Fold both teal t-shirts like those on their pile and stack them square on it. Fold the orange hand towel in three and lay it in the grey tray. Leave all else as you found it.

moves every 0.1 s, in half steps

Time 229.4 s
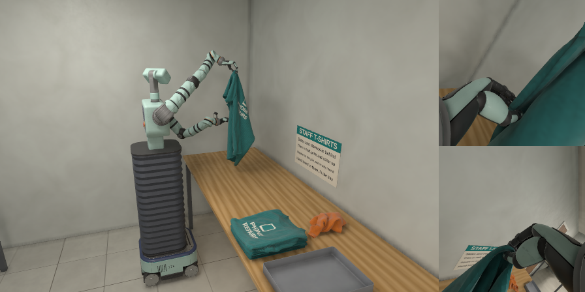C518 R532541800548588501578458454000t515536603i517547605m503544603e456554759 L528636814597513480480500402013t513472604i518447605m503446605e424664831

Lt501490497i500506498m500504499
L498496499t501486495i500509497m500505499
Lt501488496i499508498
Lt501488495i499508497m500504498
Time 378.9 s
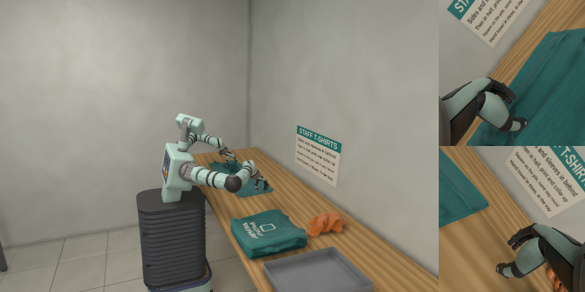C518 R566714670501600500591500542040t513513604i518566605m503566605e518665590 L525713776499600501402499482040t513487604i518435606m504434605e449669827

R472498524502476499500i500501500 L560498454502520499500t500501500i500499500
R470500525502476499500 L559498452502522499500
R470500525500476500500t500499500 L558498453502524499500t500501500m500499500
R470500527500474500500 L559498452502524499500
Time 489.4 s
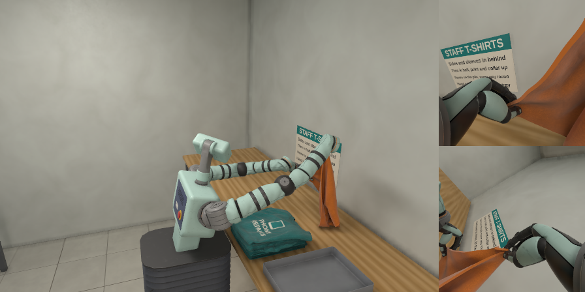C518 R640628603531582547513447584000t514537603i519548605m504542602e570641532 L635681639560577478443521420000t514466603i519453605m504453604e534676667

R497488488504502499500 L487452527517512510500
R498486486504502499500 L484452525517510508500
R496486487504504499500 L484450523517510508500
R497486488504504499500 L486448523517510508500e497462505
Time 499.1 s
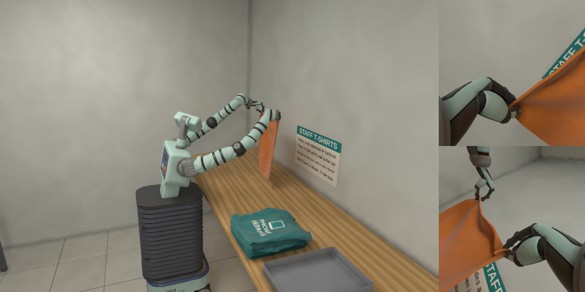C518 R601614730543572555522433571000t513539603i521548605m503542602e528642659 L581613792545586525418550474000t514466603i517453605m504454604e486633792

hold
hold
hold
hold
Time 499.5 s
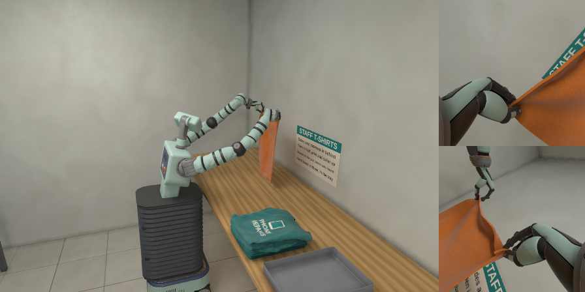C518 R601614730543572555522433571000t513539603i521548605m503542602e528642659 L581613792545586525418550474000t514466603i517453605m504454604e486633792

hold
hold
hold
hold
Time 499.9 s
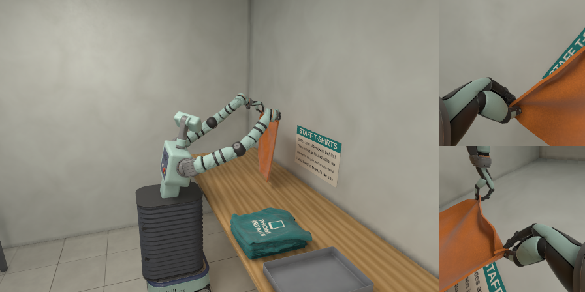C518 R601614730543572555522433571000t513539603i521548605m503542602e528642659 L581613792545586525418550474000t514466603i517453605m504454604e486633792

hold
hold
hold
hold
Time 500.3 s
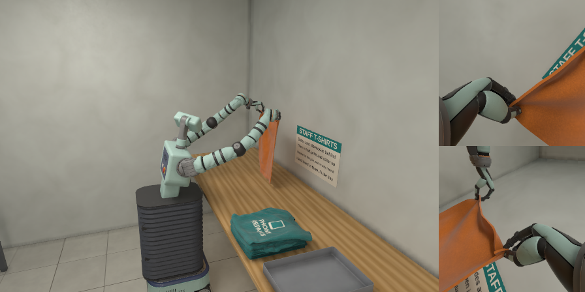C518 R601614730543572555522433571000t513539603i521548605m503542602e528642659 L581613792545586525418550474000t514466603i517453605m504454604e486633792

hold
hold
hold
hold
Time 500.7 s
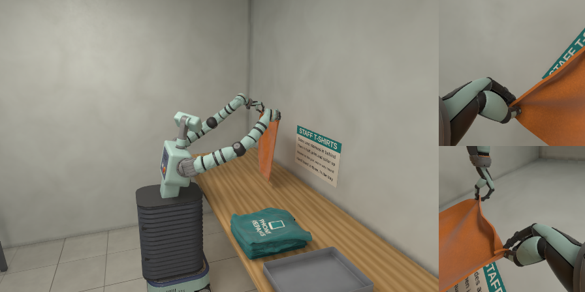C518 R601614730543572555522433571000t513539603i521548605m503542602e528642659 L581613792545586525418550474000t514466603i517453605m504454604e486633792

hold
hold
hold
hold
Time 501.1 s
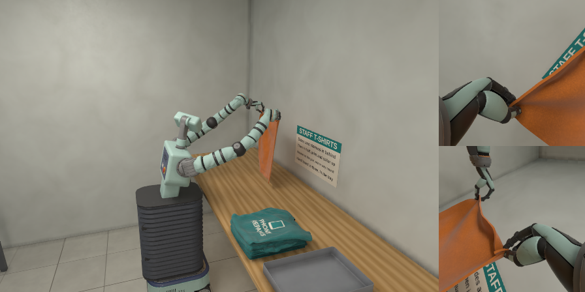C518 R601614730543572555522433571000t513539603i521548605m503542602e528642659 L581613792545586525418550474000t514466603i517453605m504454604e486633792

hold
hold
hold
R489508497 L489510499500502500500
R482522495499498502500 L482522497500504500500
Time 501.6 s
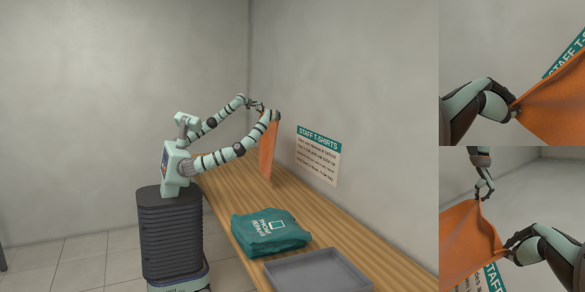C518 R600615730543572555522433571000t513539603i521548605m503542602e529643658 L581614792545586525418551474000t514466603i517453605m504454604e486634794

R473534493497496503500 L476536494498506501500
R466544491495496504500 L467546495498506501500
R462546490495496505500 L461548492498508501500
R458542489495496505500 L458544489497510503500
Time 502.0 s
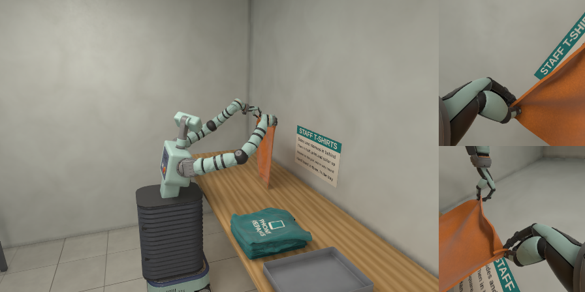C518 R594624728540574553523436573000t513539603i521548605m503542602e531651647 L575624790547586522417551478000t514466603i517453605m504454604e484643807

R455540488493494506500 L455540488497510503500
R453538486493494506500 L453538488497510503500
R453536486493494506500 L453538488497510505500
R453536486491492507500 L451538487497510505500
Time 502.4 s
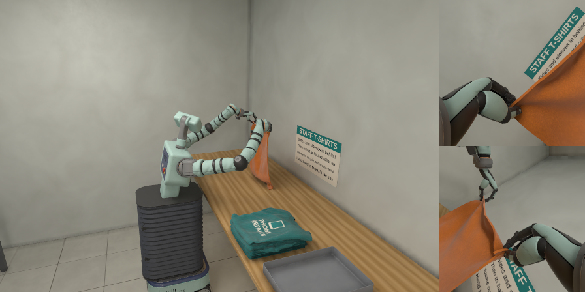C518 R584634725536578551522440577000t513539603i521548605m503542602e529656637 L565633787547587518415549484000t514466603i517453605m504454604e480651817

R453536488491492507500 L453538486497512505500
R455538488491494507500 L453538488498512507500
R457540487490494509500 L456538489498510507500
R457538487490492509500e488504472 L456540489496510509500
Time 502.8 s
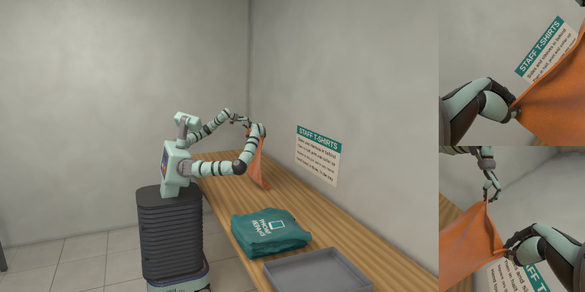C518 R574643722530583547522446581000t513539603i521548605m503542602e527659629 L555643784545588513412547490000t514466603i517453605m504454604e474656824

R456538489490492507500e489504474 L457542487497510511500
R458538489488494508500 L457540487497510511500e477514523
R459542488488494508500 L458540489497510511500e473510524
R458540489488494508500 L458540489497510513500e477514521
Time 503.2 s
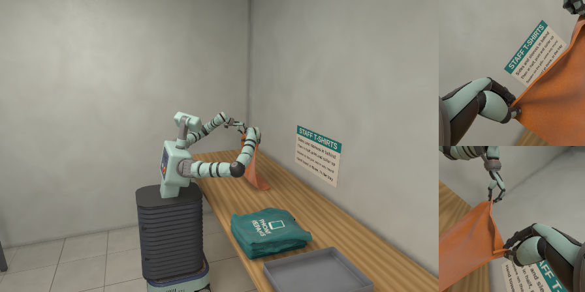C518 R565653719523588541520454587000t513539603i521548605m503542602e524659623 L546653782540591508408540496000t514466603i517453605m504454604e468658830

R458540489488494508500 L458540489497510513500
R458538489488492508500 L459540488497510513500
R458540489486492508500 L459540488498510515500
R458540489486494508500 L458540489498510515500
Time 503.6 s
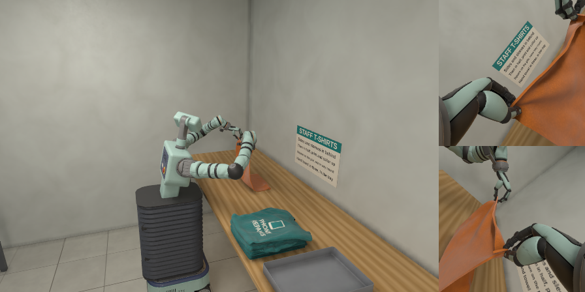C518 R556663716516593533518464592000t513539603i521548605m503542602e522660618 L537663779531595504405531503000t514466603i517453604m504454604e464661833

R458540489486494508500 L458540489498510515500
R458540489484494509500 L457540487498510515500
R458540489484494509500 L459540486498510515500
R458538491486494508500 L459540488498510517500
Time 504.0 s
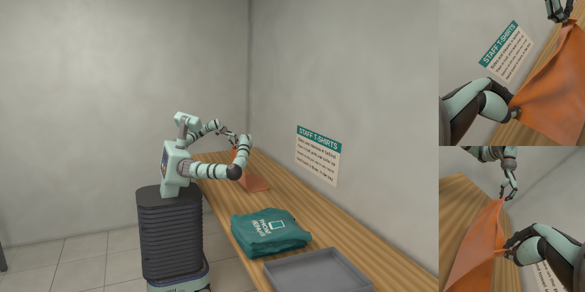C518 R547673713510597523516476596000t513539603i521548605m503542602e520660615 L528673776521598500403521510000t514466603i517453604m504454604e459663836

R458540491486494508500 L459540488499510519500
R458540489485494506500 L459538488500510516500
R458540489485494506500 L459540486500508516500
R458540489487496506500 L459540486501506518500
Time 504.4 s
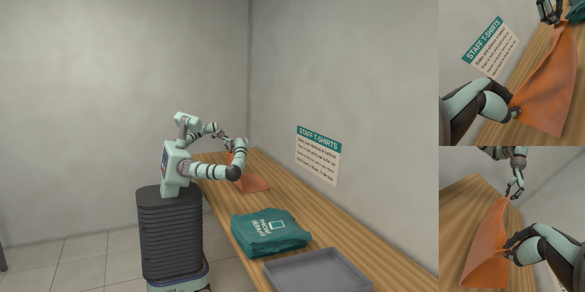C518 R537683711504599512513487598000t513539603i521548605m503542602e519661614 L518682773508600499402508516000t514466603i517453604m504454604e456664838

R458540489489496505500 L459540488503506518500
R458540489489496505500 L459540486502506516500
R458540489488496503500 L459540486503506518500
R459538488490496503500 L461538488505504517500
